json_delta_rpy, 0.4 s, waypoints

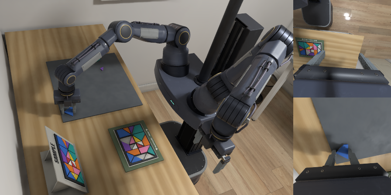R 665 -69 22, 0 0 -100, -98 19 0, 39. L 330 461 273, 0 0 -100, 0 100 0, 110. Base. Camera 824 749 1000, -40 -57 -71, -89 42 16

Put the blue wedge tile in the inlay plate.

{"right": {"position": {"x": -1.1, "y": 0.8, "z": 14.2}, "rotation": {"roll": 0.0, "pitch": 0.1, "yaw": 0.5}, "grip": 0.27}, "left": {"position": {"x": 0.1, "y": -0.2, "z": 0.1}}, "base": {"forward": -0.1, "left": 0.1, "turn_left": 0.0}}
